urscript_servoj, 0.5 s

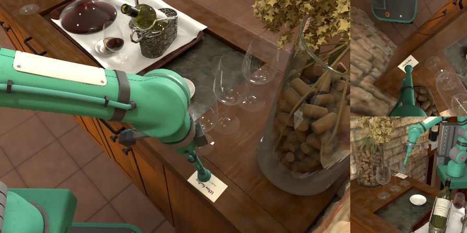R joints 76 -11 27 104 -14 53 -14, 176 -472 46, 6 -25 -97, 97 24 0, 40. Torso joints 500. Camera -121 -445 680, 59 6 -80, 3 -100 -5
servoj([1.3307, -0.1954, 0.4735, 1.8067, -0.2418, 0.9256, -0.2530])
rq_move(0)
set_torso([0.500])

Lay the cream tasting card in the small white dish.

servoj([1.3312, -0.0741, 0.5042, 1.7448, -0.2397, 0.9159, -0.2517])
rq_move(255)
